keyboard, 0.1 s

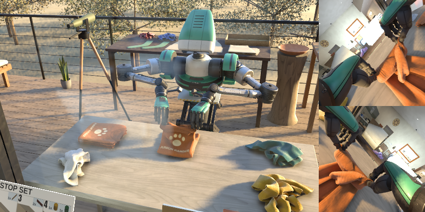R -2 792 1394, -7 94 -33, 9 -32 -94, 1, tips 16 39 124, 22 54 126, 6 56 126, -13 47 122, -28 49 109. L 151 797 1349, -16 93 -32, 62 35 70, 0, tips 15 -38 124, 21 -52 126, 5 -52 125, -13 -47 122, -28 -49 109. Base. Camera 1733, -2 45 89, 100 4 0

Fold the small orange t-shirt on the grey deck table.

R> x1 B 1 0 0.0
